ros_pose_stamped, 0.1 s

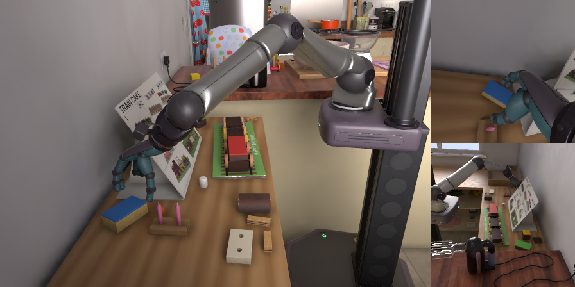R 575 548 94, 9 21 -97, 97 -26 4, 77, tips 15 1 124, 24 93 125, 7 93 125, -10 40 66, -21 39 60. Base. Camera 203 1124 494, 26 -88 -40, -96 -27 -4
pose: {position: {x: 0.5754, y: 0.5484, z: 0.0940}, orientation: {x: -0.787, y: -0.607, z: -0.100, w: 0.055}}
gripper: {position: 0.0774}
thumb: {thumb_x: 0.0151, thumb_y: 0.0007, thumb_z: 0.1241}
index: {index_x: 0.0238, index_y: 0.0927, index_z: 0.1249}
middle: {middle_x: 0.0067, middle_y: 0.0934, middle_z: 0.1252}
ring: {ring_x: -0.0095, ring_y: 0.0400, ring_z: 0.0658}
little: {little_x: -0.0210, little_y: 0.0391, little_z: 0.0596}
base: {forward: 0.0000, left: 0.0000, turn_left: 0.000}

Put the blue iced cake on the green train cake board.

pose: {position: {x: 0.6103, y: 0.5428, z: 0.0681}, orientation: {x: -0.808, y: -0.575, z: -0.106, w: 0.070}}
gripper: {position: 0.0775}
index: {index_x: 0.0238, index_y: 0.0929, index_z: 0.1249}
middle: {middle_x: 0.0067, middle_y: 0.0936, middle_z: 0.1252}
ring: {ring_x: -0.0096, ring_y: 0.0403, ring_z: 0.0653}
little: {little_x: -0.0207, little_y: 0.0391, little_z: 0.0598}
base: {forward: -0.0001, left: 0.0001, turn_left: 0.000}
